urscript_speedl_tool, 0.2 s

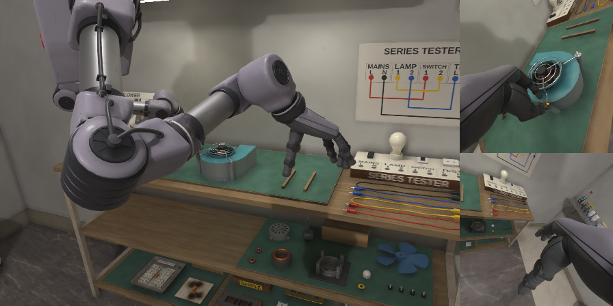R 145 332 703, 0 100 0, 94 0 34, 96, tips 15 -12 123, 26 105 124, 5 106 125, -16 106 122, -40 102 103. L -176 535 1391, 0 100 -1, -90 -1 -44, 5, tips 15 -32 125, 22 -60 126, 5 -43 74, -11 -40 66, -27 -38 60. Base. Camera 667, -3 38 92, 100 8 0

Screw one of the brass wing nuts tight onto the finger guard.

speedl(in_tool([0.000, 0.000, 0.000, 0.00, 0.00, 0.00]), a=5) # right
rq_move(0) # right
set_thumb([0.000, 0.000, 0.000]) # right
set_index([0.000, 0.000, 0.000]) # right
set_middle([0.000, 0.000, 0.000]) # right
set_ring([0.000, 0.000, 0.000]) # right
set_little([0.000, 0.000, 0.000]) # right
speedl(in_tool([-0.002, 0.005, -0.001, 0.00, -0.01, -1.65]), a=5) # left
rq_move(242) # left
set_thumb([0.000, 0.000, 0.000]) # left
set_index([0.000, 0.000, 0.000]) # left
set_middle([0.000, 0.000, 0.000]) # left
set_ring([0.000, 0.000, 0.000]) # left
set_little([0.000, 0.000, 0.000]) # left
set_base([0.000, 0.000, 0.00])
